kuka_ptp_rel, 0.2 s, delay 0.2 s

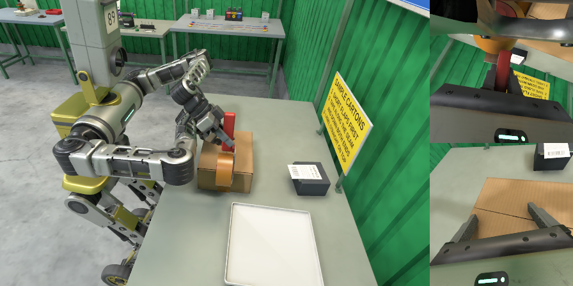R joints 93 5 -98 109 36 -75 89, 450 125 129, 72 36 -60, 44 -90 0, 108. L joints 113 6 -86 98 68 -89 -83, 474 -72 275, 71 -8 -70, -2 99 -14, 22. Torso joints 311. Base. Camera 495 -676 753, -9 77 -63, 99 13 2

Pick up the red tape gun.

L: PTP_REL {A1 1.50, A2 0.08, A3 1.60, A4 -1.56, A5 1.32, A6 -0.92, A7 -1.67}
L: GRIP(1.2)
